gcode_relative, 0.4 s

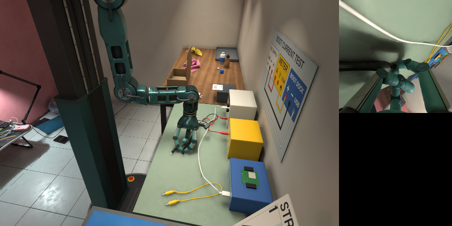R 332 -22 8, -3 -64 -76, -4 -76 64, 20, tips 0 29 106, 11 6 148, -11 6 149. Base. Camera 447 -690 629, -22 81 -54, 97 25 -2

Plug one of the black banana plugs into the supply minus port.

G91 G1 X1.0 Y1.8 Z7.5 A0.0 B0.0 C0.7 S5.0
M100 (thumb) 0.0 -0.1 -1.3
